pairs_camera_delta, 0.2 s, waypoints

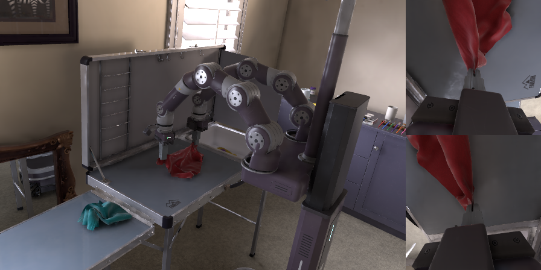R -36 35 1765, -11 92 37, -81 -30 51, 2. L -176 94 1578, -9 93 37, 50 36 -79, 2. Base. Camera 1580, 11 -92 -37

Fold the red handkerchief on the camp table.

R: position x=-17 y=+13 z=+18 rotation rx=+0.2 ry=-0.1 rz=+0.2 grip=-2 | L: position x=-17 y=+14 z=+17 rotation rx=+0.4 ry=-0.1 rz=+0.3 grip=+2
